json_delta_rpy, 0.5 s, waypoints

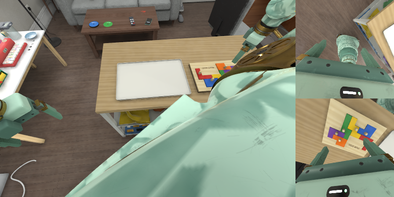R 155 -706 163, 0 0 -100, 0 100 0, 110. L 389 143 237, 0 0 -100, 0 -100 0, 110. Head -41 62. Camera 109 -43 588, 35 -31 -88, -66 -75 0

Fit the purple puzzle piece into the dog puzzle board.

{"done": true}
